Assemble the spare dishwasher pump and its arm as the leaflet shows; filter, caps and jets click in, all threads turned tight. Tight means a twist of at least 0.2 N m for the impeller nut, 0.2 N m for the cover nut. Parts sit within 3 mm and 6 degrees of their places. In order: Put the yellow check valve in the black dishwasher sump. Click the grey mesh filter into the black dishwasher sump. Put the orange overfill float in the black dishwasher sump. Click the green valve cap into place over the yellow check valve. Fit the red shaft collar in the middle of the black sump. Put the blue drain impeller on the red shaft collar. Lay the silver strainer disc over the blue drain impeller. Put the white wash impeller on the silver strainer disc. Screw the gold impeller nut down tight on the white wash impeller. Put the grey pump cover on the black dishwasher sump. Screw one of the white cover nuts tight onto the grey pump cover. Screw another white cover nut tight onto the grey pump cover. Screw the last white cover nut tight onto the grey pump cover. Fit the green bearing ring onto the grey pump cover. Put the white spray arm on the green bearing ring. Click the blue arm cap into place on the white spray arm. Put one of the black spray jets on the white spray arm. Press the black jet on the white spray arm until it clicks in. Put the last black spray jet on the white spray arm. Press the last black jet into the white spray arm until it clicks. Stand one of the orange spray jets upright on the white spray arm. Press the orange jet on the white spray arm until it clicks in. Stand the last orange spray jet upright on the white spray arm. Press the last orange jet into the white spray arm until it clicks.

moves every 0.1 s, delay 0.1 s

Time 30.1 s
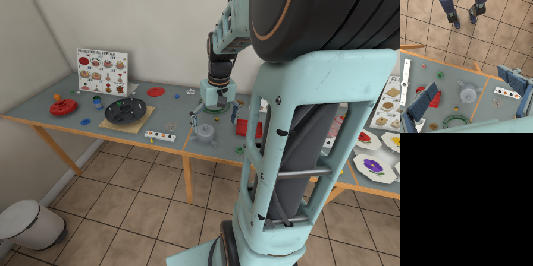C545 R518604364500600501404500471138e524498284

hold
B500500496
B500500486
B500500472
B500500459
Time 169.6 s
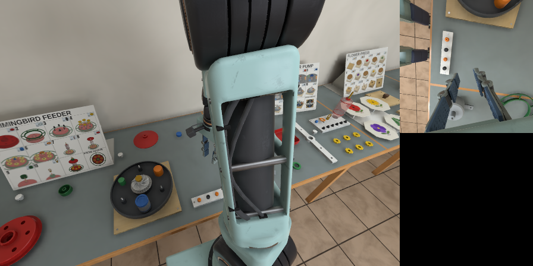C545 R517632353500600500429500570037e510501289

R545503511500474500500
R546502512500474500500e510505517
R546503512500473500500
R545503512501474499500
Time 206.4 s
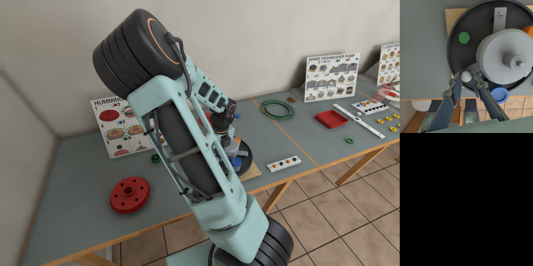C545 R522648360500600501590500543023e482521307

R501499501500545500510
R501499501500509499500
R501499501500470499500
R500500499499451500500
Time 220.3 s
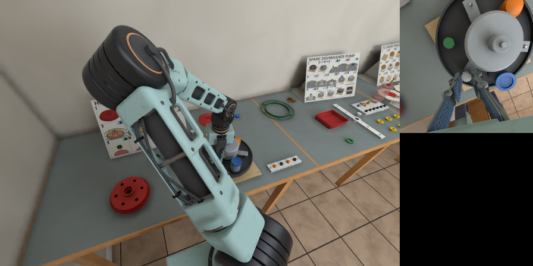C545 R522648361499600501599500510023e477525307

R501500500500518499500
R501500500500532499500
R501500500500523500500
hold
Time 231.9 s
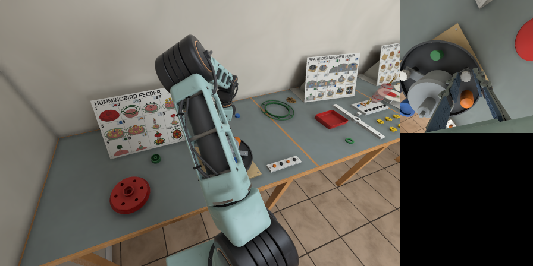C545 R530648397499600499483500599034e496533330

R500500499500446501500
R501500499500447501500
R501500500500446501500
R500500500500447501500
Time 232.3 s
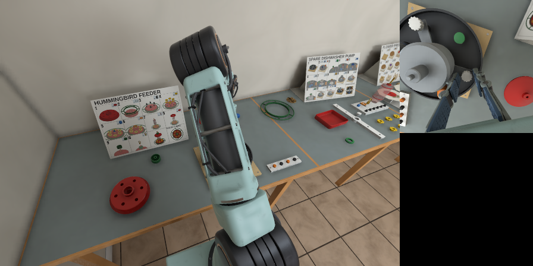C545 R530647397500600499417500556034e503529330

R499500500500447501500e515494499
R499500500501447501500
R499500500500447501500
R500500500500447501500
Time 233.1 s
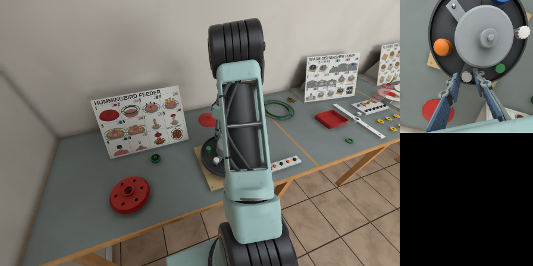C545 R530647397499600499449499414034e519525329

R500500499500447501500
R500500500500446501500
R500500501501446501500
R506500501501450500466
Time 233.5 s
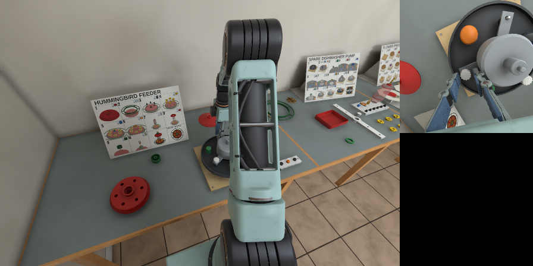C545 R528647397499600499528499404034e526524329

R511500503501469500500
hold
hold
hold
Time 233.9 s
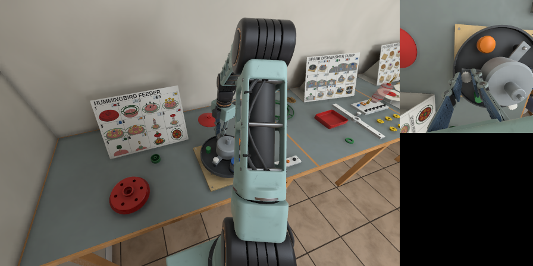C545 R530647397500600500561500421023e530524328

hold
hold
hold
R500501499499522500500
R500501499499545500500
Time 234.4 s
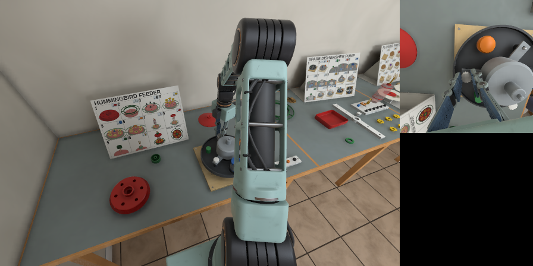C545 R530647397500600500561500421023e530524328

R499501500499553499500
R499501500499554499500e478502501
R499501500499553499500
R499501500499553499500
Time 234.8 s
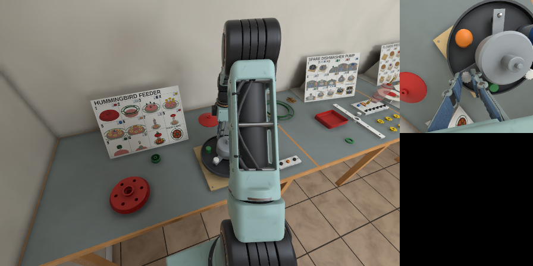C545 R530647397499600500491500400023e523524328

R499501501499554499500
R500500501499554499500
R500500501499553499500
R500500501500554499500
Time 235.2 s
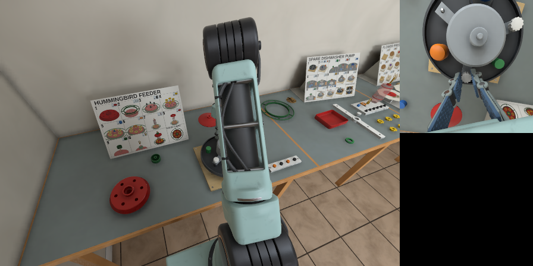C545 R530647397500600500422499437023e516525329

R500500502500553499500e480506501
R501500502500554499500
R501500502500554499500
R501500502500554499500
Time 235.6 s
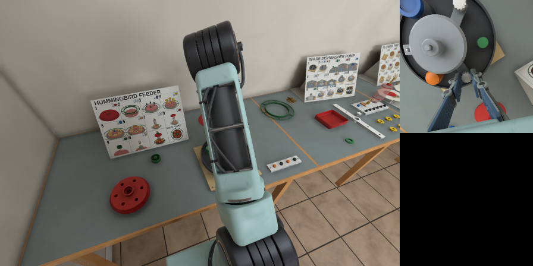C545 R530647397499600499401499513023e508527329

R502500502500554498500
R502500502499554498500
R502500502499555498500e479512502
R503500501500554498500
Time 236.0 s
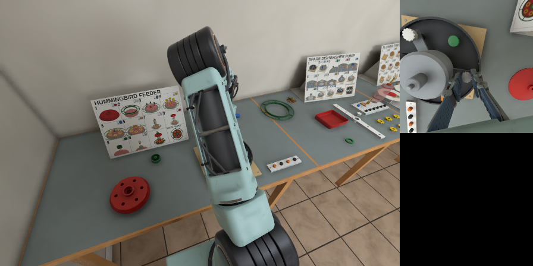C545 R530647397499600499441500581023e502530330

R503500501500554498500
R503500501499554498500
R503500501499554498500
R503499501499553498500e482515502
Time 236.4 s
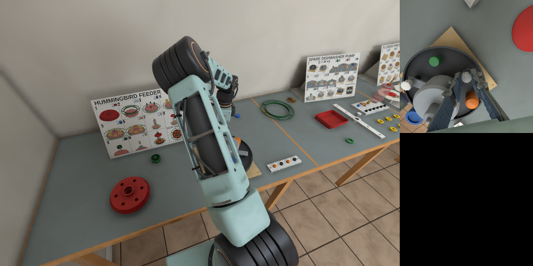C545 R529647397498600500520500598023e494534330

R503499500499553499500
R503499500499554499500
R503499500499554499500
R503499500499554499500e486516502
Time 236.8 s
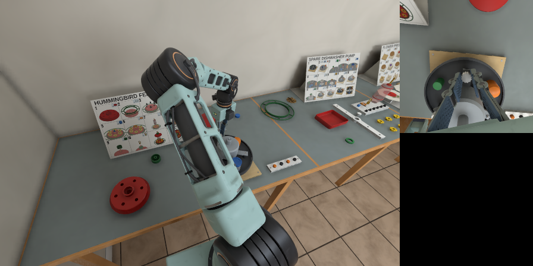C545 R530648397499600500584501554023e487540330

R502499500499554499500
R502499500499546499510
R502499500499510499500
R502499499500468499500
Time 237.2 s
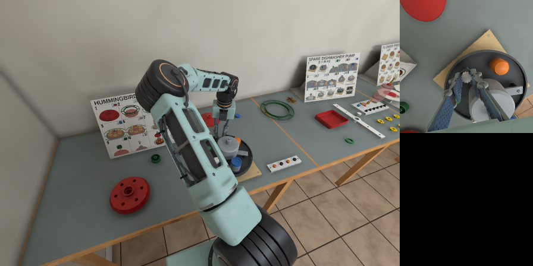C545 R530648397499600500598501479023e482546331

R500500499500449500500e509489499
R500500499500445501500
R499500500500446501500
R500500500500446500500
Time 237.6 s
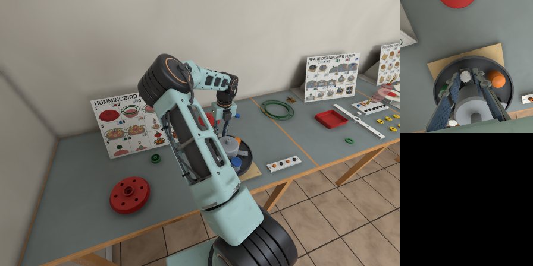C545 R530647397499600500592501540033e486541331

R500500500500447500500e512490499
R500500500500447501500
R500500500500446501500
R500500500500446501500
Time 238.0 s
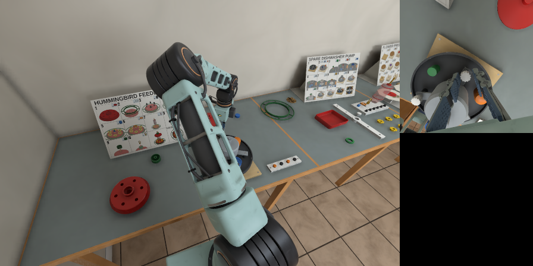C545 R530647397500600499534501594033e492536330

R500500500500446501500e514490499
R500500500500446501500
R500500499500448501500
R501500500501448501500
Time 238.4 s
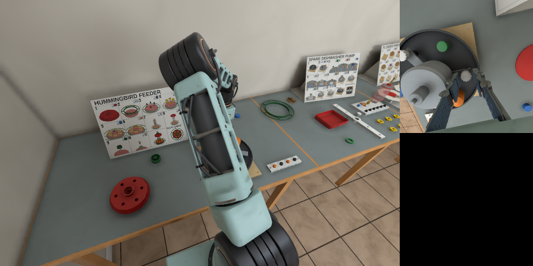C545 R530648397500600499453501588033e499532330

R500500500501447501500
R499500500500446501500
R499500500500447500500e514495499
R500499500500447500500
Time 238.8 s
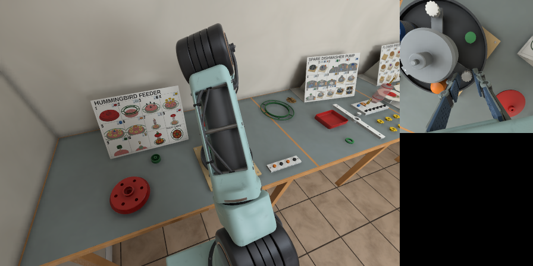C545 R530648397499600499404500528033e507528329

R500500499500447501500
R500500500500447501500
R500500500500447501500
R499500500500447501500e515497500
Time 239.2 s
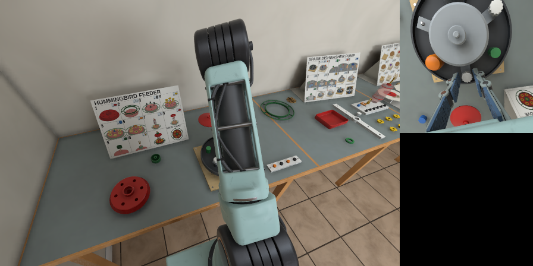C545 R530647397500600499414500450033e514525329

R500500500500447501500
R500500500501447501500
R500500500501447501500
R500500500500447501500
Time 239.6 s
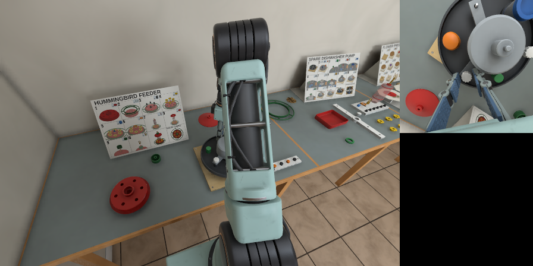C545 R530647397500600500477500403033e522524328

R500500500500446501500
R501500500500450501500e514500500
R501500500500470501500
R500500500500489500500
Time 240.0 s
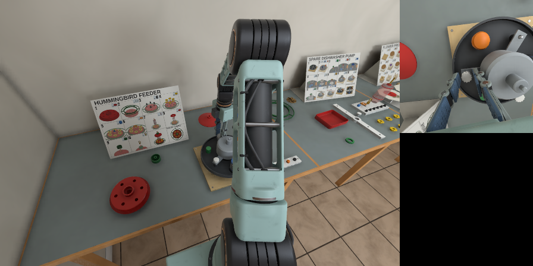C545 R530647397500600499553500415033e529524328

hold
R499500500501500500467
hold
hold
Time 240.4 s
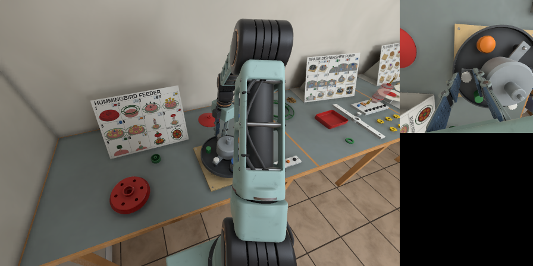C545 R530647397500600500561500421033e529524328

R500500500
hold
hold
hold
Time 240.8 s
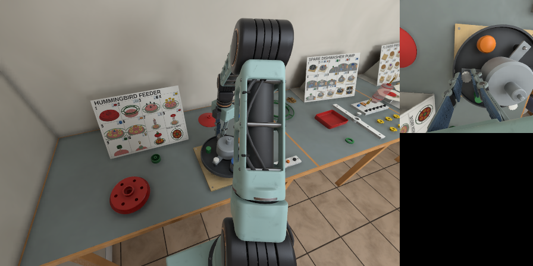C545 R530647397500600500561500421023e529524328

hold
R500500500499523500500
R500500500499545500500
R500500500499553499500
R500500500499553499500
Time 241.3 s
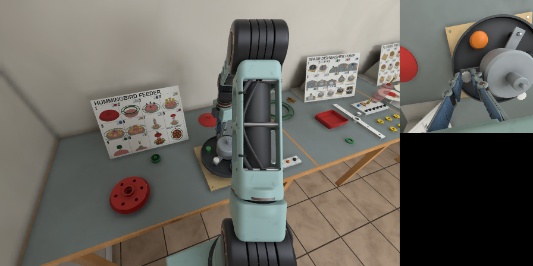C545 R530648397499600500531500405023e527524328

R500500500499553499500
R500500500499553499500
R500499501499553499500
R500499501498553499500e478506502
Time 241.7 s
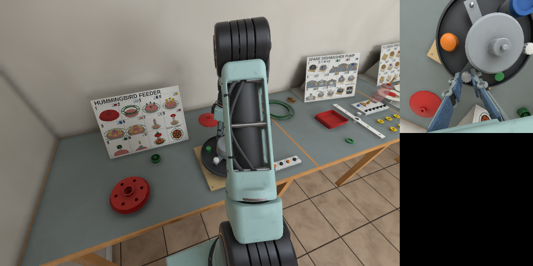C545 R530648397499600501453500412023e520524328

R500499501498554499500
R501499501499554499500
R501499501500553499500
R501499501500554499500
